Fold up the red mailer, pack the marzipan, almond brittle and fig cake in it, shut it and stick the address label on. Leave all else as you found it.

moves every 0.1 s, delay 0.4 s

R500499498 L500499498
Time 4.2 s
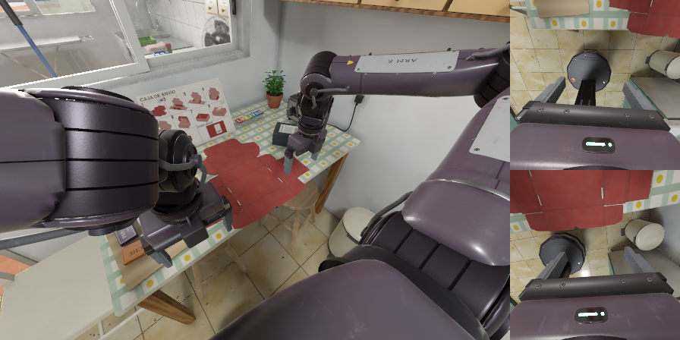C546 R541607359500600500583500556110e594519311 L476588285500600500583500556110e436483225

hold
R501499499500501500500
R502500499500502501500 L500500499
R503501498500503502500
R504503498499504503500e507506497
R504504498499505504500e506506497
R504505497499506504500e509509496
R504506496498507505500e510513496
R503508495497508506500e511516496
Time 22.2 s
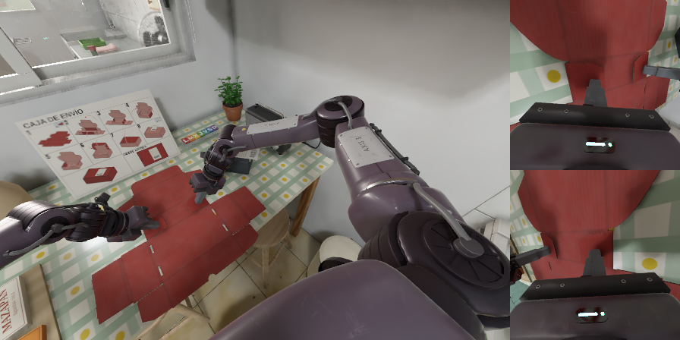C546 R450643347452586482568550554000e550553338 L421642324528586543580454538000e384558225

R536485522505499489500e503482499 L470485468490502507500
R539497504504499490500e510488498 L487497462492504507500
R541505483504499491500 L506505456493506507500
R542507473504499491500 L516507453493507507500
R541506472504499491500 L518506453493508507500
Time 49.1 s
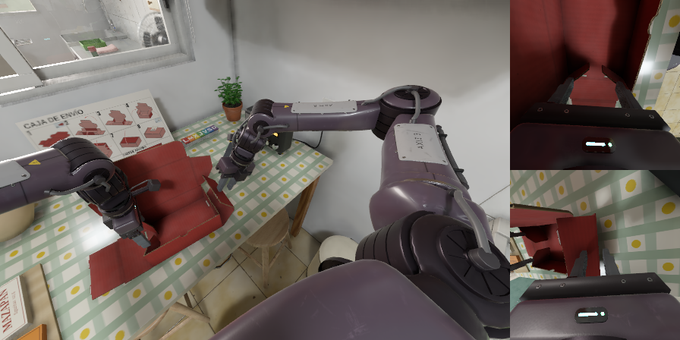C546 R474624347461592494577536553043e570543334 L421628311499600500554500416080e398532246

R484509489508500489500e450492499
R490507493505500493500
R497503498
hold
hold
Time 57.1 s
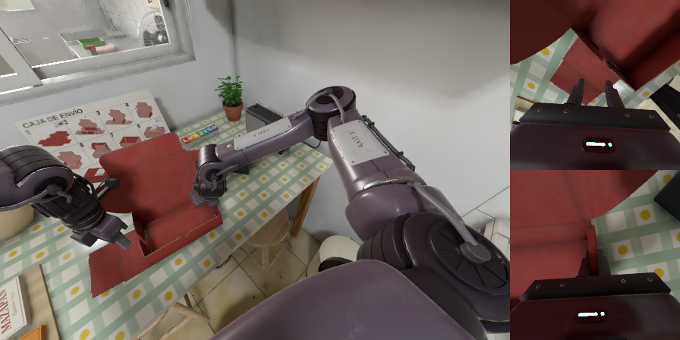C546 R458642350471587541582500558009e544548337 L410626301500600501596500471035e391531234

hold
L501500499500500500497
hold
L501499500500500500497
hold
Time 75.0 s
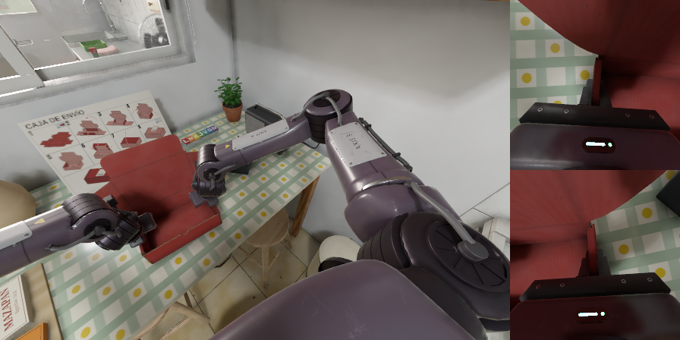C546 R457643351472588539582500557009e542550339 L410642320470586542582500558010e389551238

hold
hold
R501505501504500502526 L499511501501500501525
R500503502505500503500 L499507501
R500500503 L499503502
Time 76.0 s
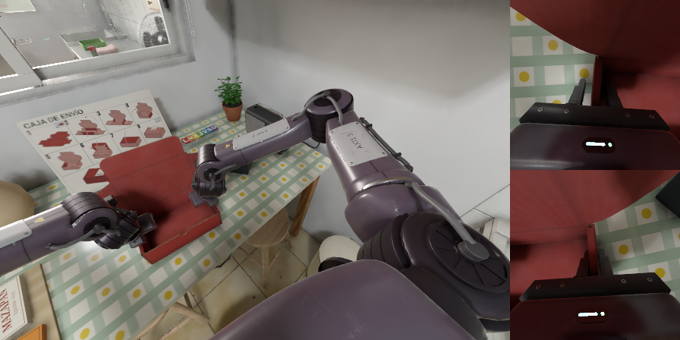C546 R458643350472587540582500557021e543549338 L411642319472587541582500558035e389550237

L499474485491514496500
R500499499 L496484485494519497500
L493493485497523498500e491495478
L491498485499526500500e491498477
L491500484500527500500e492500477
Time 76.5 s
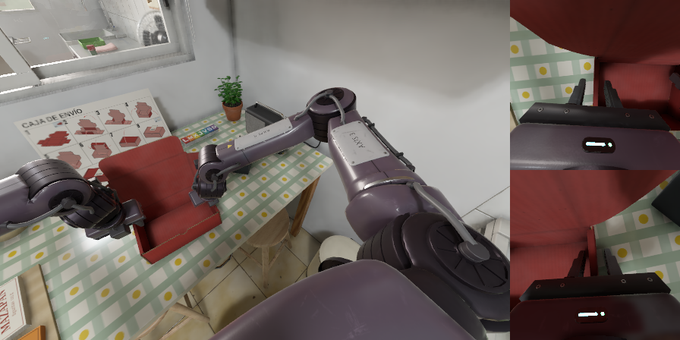C546 R457641351470585543582500557035e544549337 L413625313484595527585499552035e388540233

L490500484500527500500
L490500485500526500500
L491500485500527500500
L491500485500527500500
L490500485500527500500
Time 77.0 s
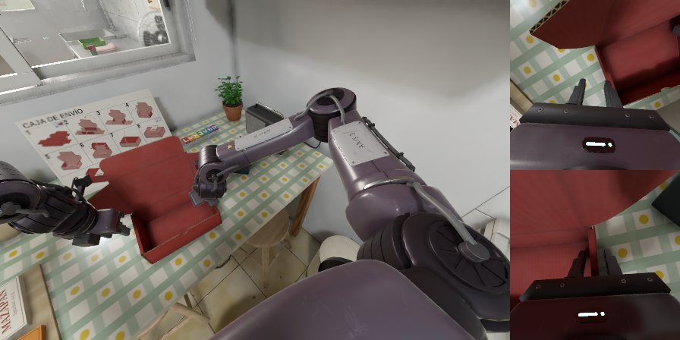C546 R457641351470585543582500557035e545549337 L409621305498597526600500510035e384537220

L490500486500527500500e499497491
L490500485500526500500e500495493
L490500485501522500500
L488500486501517501534
L486501486500509501500
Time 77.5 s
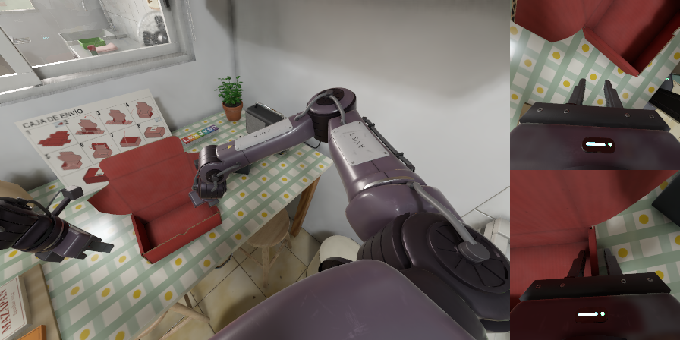C546 R457641351470585543582500557035e545549337 L404621297511597523591499459035e381538209

L484501487499501500500
L481502487499491500500
L479503487500483500500
L478504488500478500500
L477504488500474501500
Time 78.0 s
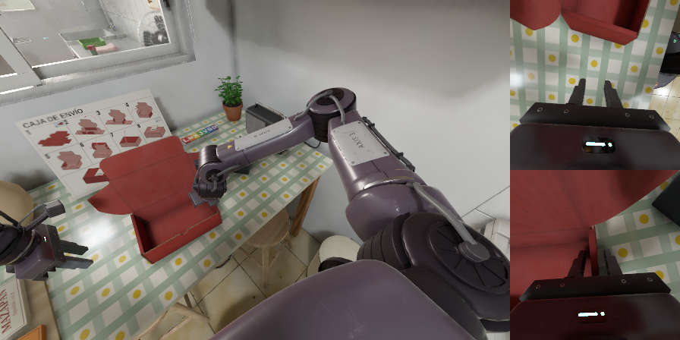C546 R457641351470585543582500557035e545549337 L396621288519596519571500430046e381537202

L477503489500473501500e500504485
L477503489500473500500e501502488
L477503488500474500500
L477504488500474500500
L477504488500473500500
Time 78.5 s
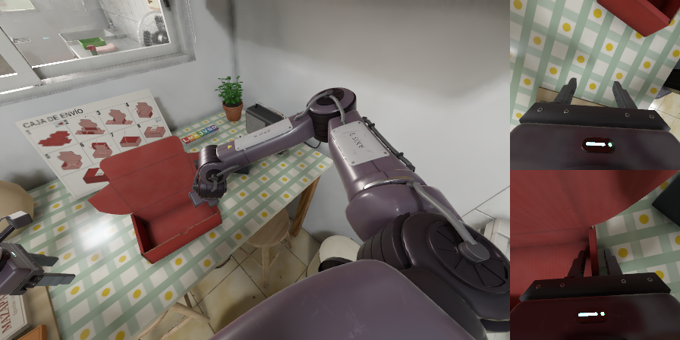C546 R457641351470585544582500557035e545549338 L384623283512597523590500456069e381541194

L477503488500473501500
L477503488500473501500
L477503489500474500500
L476503489500474500500
L477503489500473500500e499499505
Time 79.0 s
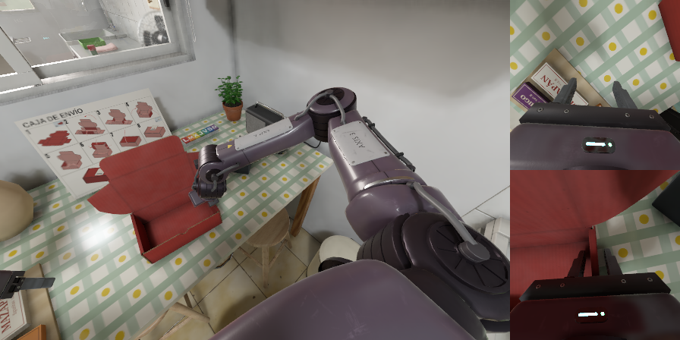C546 R457641351470585544582500557035e545549338 L369625276497597526599499512069e381543185

L477503488499473500500e499498505
L479503489500476501500e499499506
L488501493500485501500
hold
hold
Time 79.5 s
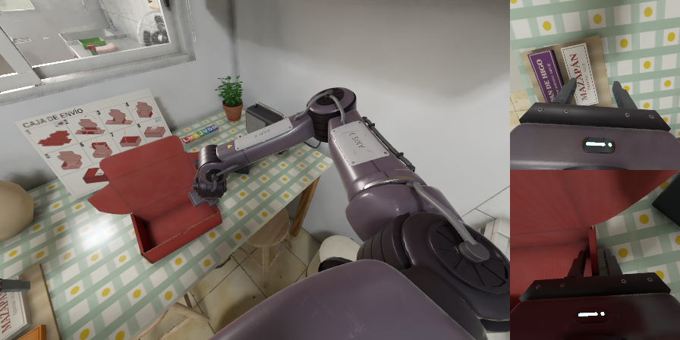C546 R457641351470585544582500557035e545549338 L356628269485597521580499560069e382545184

hold
hold
L501500500
R503499500
hold
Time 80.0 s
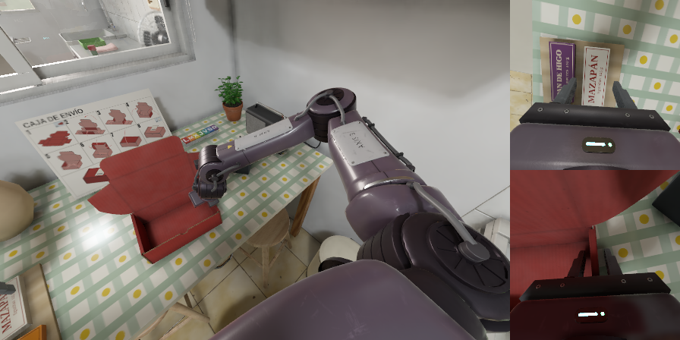C546 R457641351470585544582500557035e545549338 L351629267481597518568500574069e381544185

hold
hold
L502511499
L502523499
L502526499
R502500500 L501523500500500500497
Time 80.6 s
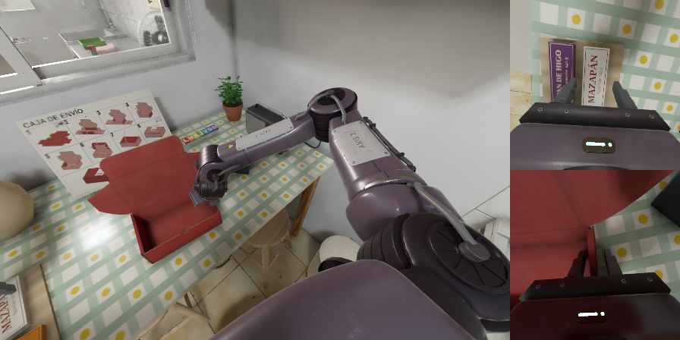C546 R458641351470585544582500557035e545549338 L351629267481597518568500573069e381544185

L501516500
L502509500
R501499499
L501500499500500500497
hold
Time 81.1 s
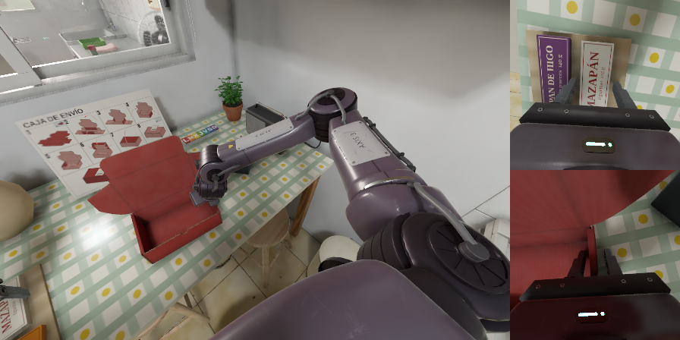C546 R458641351470585544582500557035e546549338 L351641267481597517568500573069e381548187

L501499499500499500497
hold
L501498500500500500497
hold
L501499500500500500497
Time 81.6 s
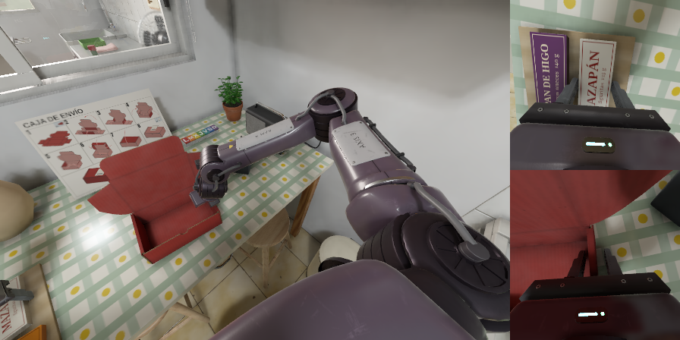C546 R458641351470585544582500557035e545549338 L351643267481597517568500574060e381548187

hold
R502496499499500500500 L502496500
R504479495493499496500e500486499 L504481501
R507460490487498492485e501474498 L508466502
R509453490487495493500 L517462506501502501500
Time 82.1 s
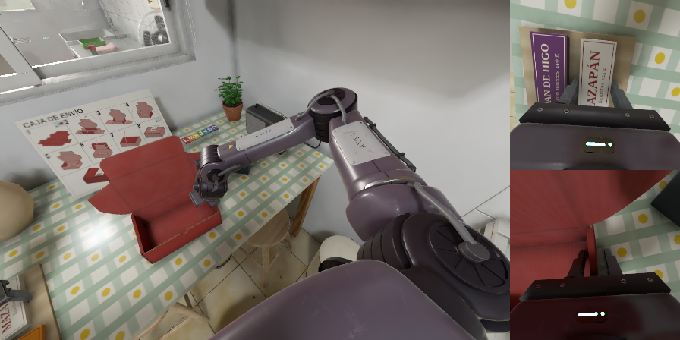C546 R458641351470585544582500557035e545549338 L351643267481597517567500574057e381548187

R510456492490491497500 L524468510500504500500
R511462497494486504500 L526478512500510500500
R511466501497482509500 L526487512500516500500e500492504
R511469504500478514500 L523492510500521500500
R509471505502475518500 L520495509500525500500
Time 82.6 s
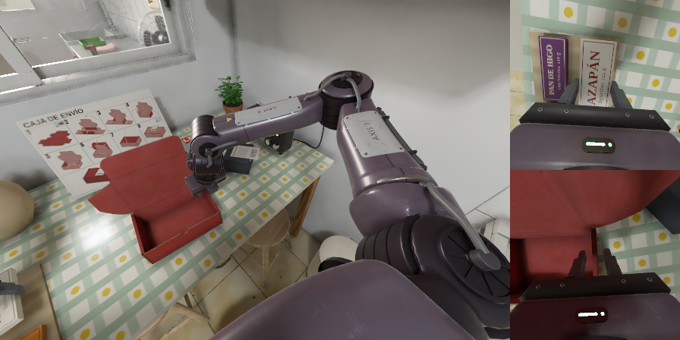C546 R461625347475593527578503562026e548541337 L356630269481597518569500572057e381545185

R510472506503474519500 L520497508500526500500
R510472506503474519500 L519496508500525500500
R510473506503474520500e534509483 L519497508500525500500
R509473506503475520500e522504486 L519497508500525500500
R506474508503475519500e510505495 L519497508500525500500
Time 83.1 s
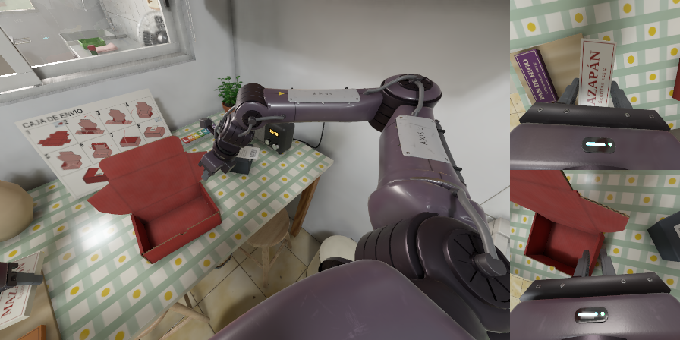C546 R466607349447584510545518587020e573540332 L368624275489597523591500542057e381543186

R501476509503474519500e495503503 L518497508501525500500
R493479512503474519500 L518496508501525500500
R486481515503474519500 L519497507500525500500
R479483518503474519500 L518496508500525500500
R476486519502476518500 L518497508500525500500e500492518
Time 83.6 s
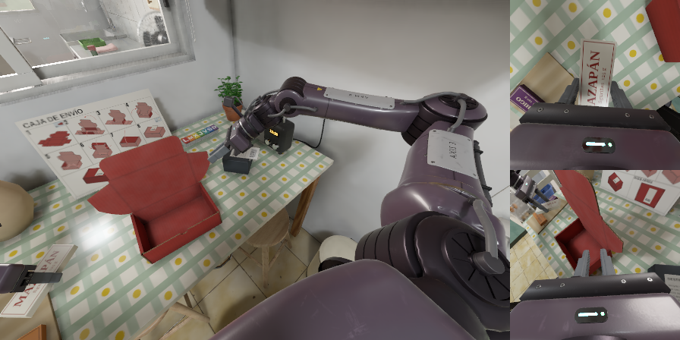C546 R469592353422559481491520598020e590546324 L379623280501597526600500495057e380542189

R484491511501486512500 L519497508500525500500
R495497502501496504500 L520496508500524500500
L524496509500521500500
L526496513501518500500
L528498517500515500500
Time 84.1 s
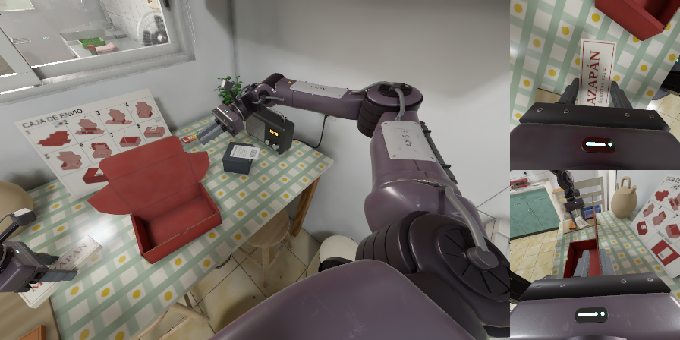C546 R460584362423532445442503582020e568545334 L390622285515597521583500444057e381538197

L530499521500511500500
L535499525500507500500e507495535
R501499499 L538499526500504500500e510495538
L540499528e511499538
L541500529e514500539
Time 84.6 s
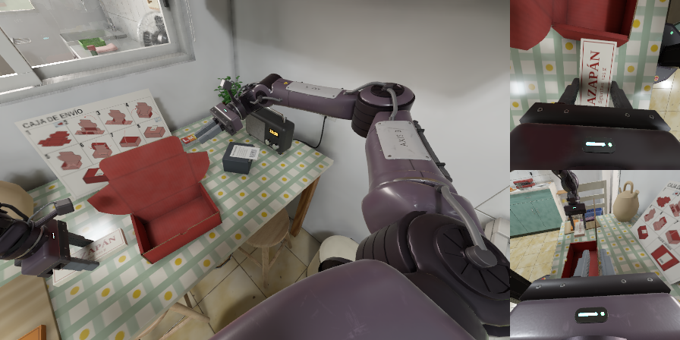C546 R460583363423532445442502582020e567545335 L403621293520597516562500421057e381536207

L541500529e517501540
L541500530e519502539
L541500530e522502538
L538500527e523504535
L523499516e515503521
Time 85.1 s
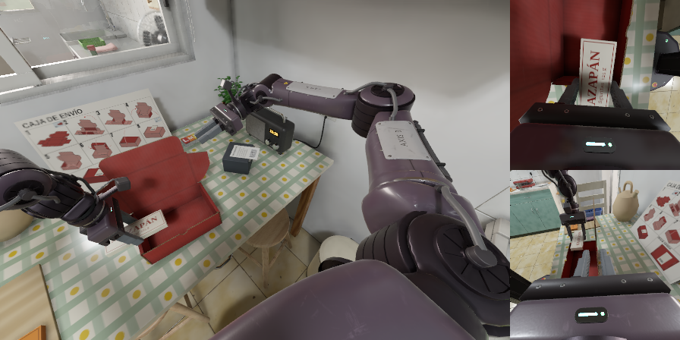C546 R460583363423532445442502582020e567545334 L424621308521597514557500418057e387535227

Le505502507
hold
L499499497501500499500
hold
L500499499
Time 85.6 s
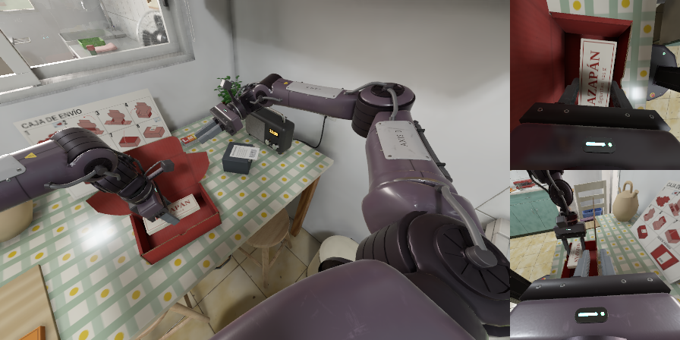C546 R459583362423532445442502582020e567545334 L441622322521597514558500418057e397536245

hold
L499498498
R499498497 L498498497
hold
hold
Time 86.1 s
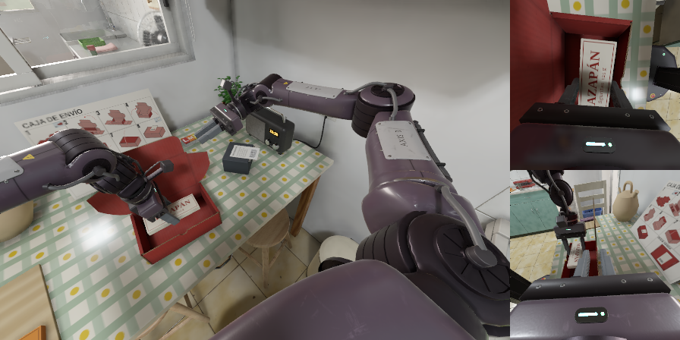C546 R460583362423532445442502582020e567545334 L442622322522596515558500418057e397536244

hold
L500512499
L500524499
L500529498
L500528499e504512507
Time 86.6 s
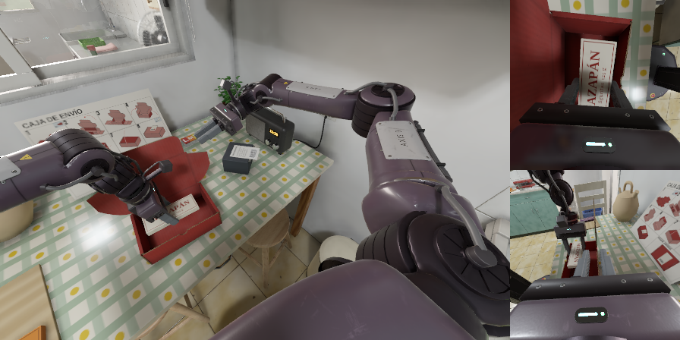C546 R459583362423532445442502582020e567545334 L441621321522596515557500418057e396536244

L500528498
L500525499
L500520498
L499512499500500500513
L500505499
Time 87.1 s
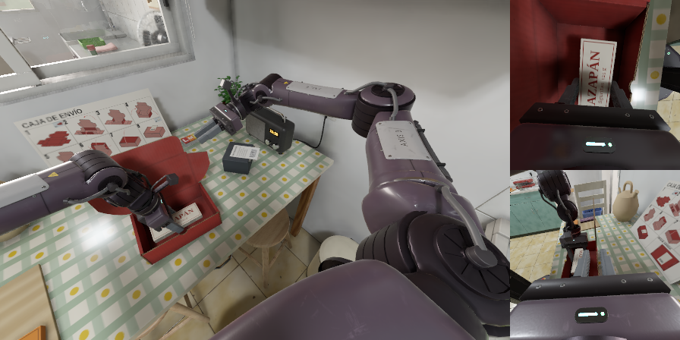C546 R459583362423532445442502582020e567545334 L441637321522596515557500418057e397543247

hold
hold
hold
hold
hold
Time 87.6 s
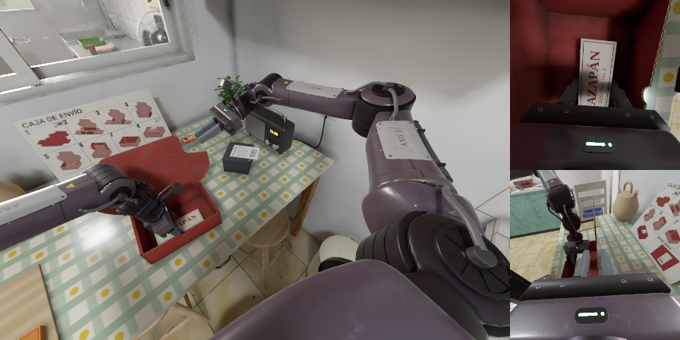C546 R459583362423532445442502582020e567545334 L441643321522596515557500418070e398547248

hold
L499481498
L499463498
L499458498
L496462495
L486471488e493482486
L475482480
L466491473500500500500
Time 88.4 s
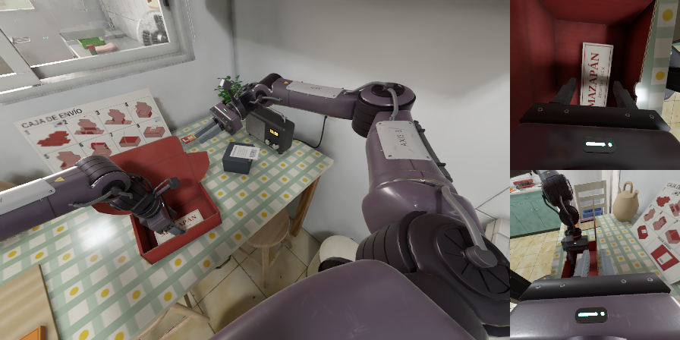C546 R459583362423532445442502582020e567545334 L441633321522596515557500418070e396541245

L460496469
L458498468
L459498468
L460498468e489498466
L461498467e491497466
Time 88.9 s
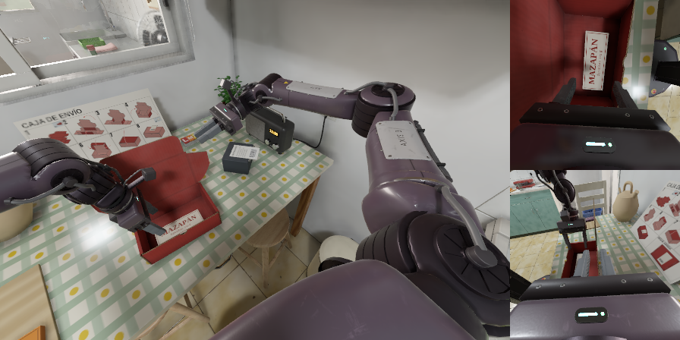C546 R459583362423532445442502582020e567545334 L431622313522596515557500418070e390535235

L462500466e492501465
L463501464500499500497e494505465
L465502463e496505465
L468503461499499501500e498505467
L470505459500498501500e500507464
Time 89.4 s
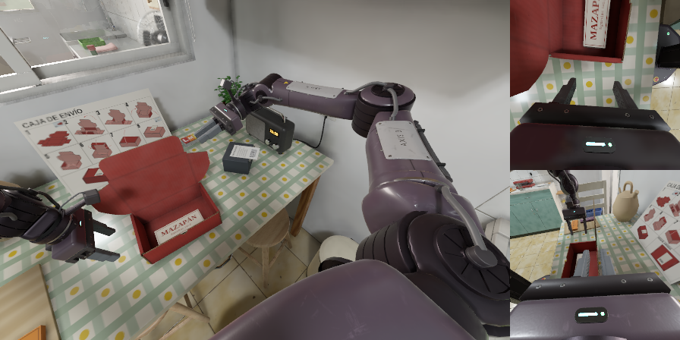C546 R460583362423532445442502582020e567545334 L408621296522596515557500418070e382535213

L472506458500498500500
L473506457
L473507457499498500500
L473507456
L473506457500498500500
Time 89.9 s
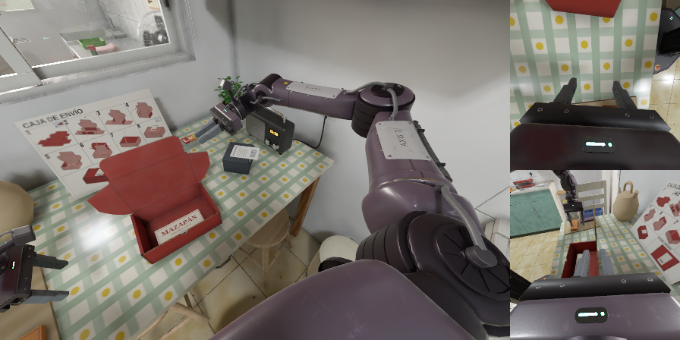C546 R460583362423532445442502582020e567545334 L388623273521596516560500420067e381540187

L473506457
L476506460500499501500
L486504476
L496501492499499500500
hold
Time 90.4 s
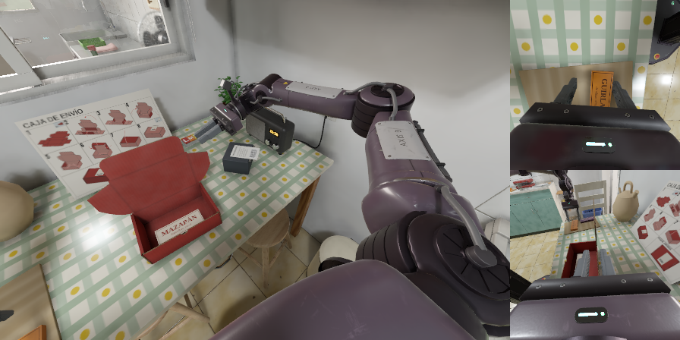C546 R459583363423533445442502582020e567545335 L372627249521596517562500422067e386547169

hold
hold
hold
hold
L502499500
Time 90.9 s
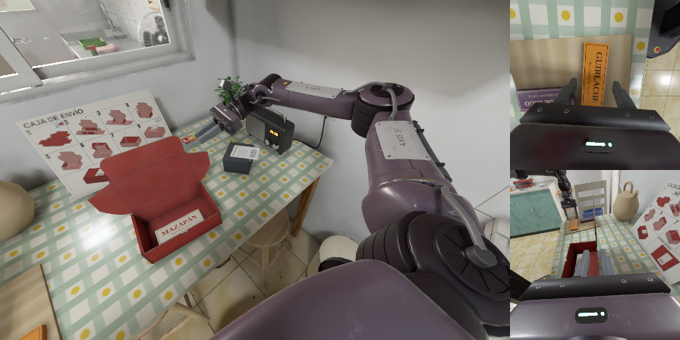C546 R459583363423533445442502582020e567545335 L367629240521596516563500423067e388549165

hold
hold
hold
L501511500
L501523500
L501527499
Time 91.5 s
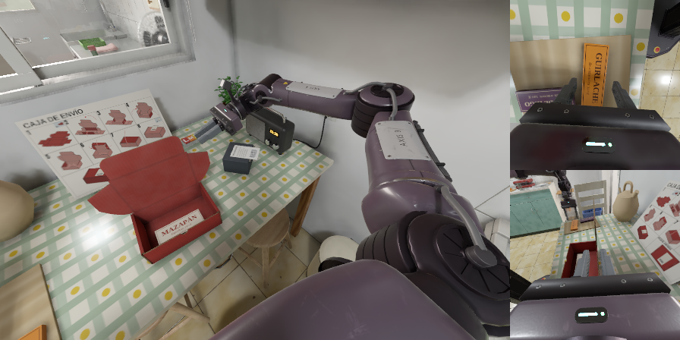C546 R459583363423533445442502582020e567545335 L367629241521596516563500423067e388549165

L501523500500500501497
L502516499
L501508499501500500500
L501503500501500500497
hold
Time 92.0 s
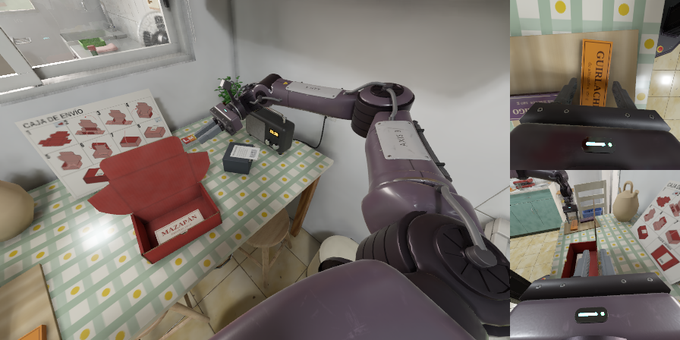C546 R459583363423533445442502582020e567545335 L367640241520597516563499422067e387550167

L501499500500500500497
hold
L501499499500500500497
hold
L501499499500500500497
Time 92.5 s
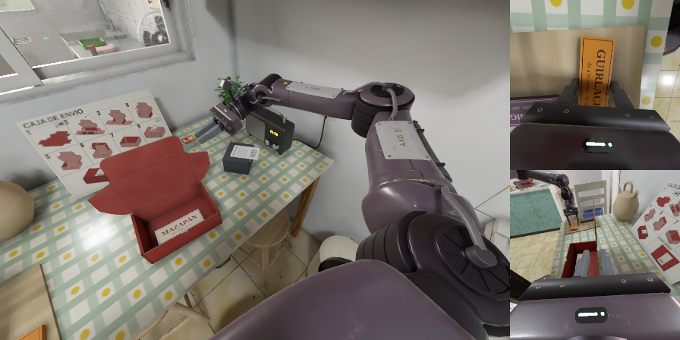C546 R459583363423533445442502582020e567545335 L367642241520596517563500422059e386550168

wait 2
L502482502
L505465506
L511461515
L518468525
L523477534500501500500
